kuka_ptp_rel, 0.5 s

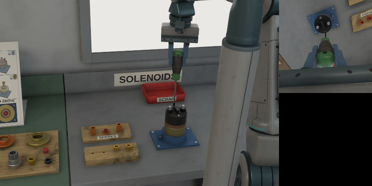R joints 5 14 25 92 -6 75 -152, 514 127 278, 1 0 -100, 11 99 0, 31. Torso joints 496. Base. Camera -546 326 730, 88 -7 -47, -6 -100 3

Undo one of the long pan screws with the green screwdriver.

PTP_REL {A1 -4.54, A2 -0.31, A3 -5.51, A4 -0.88, A5 1.35, A6 0.74, A7 40.25}
GRIP(21.8)
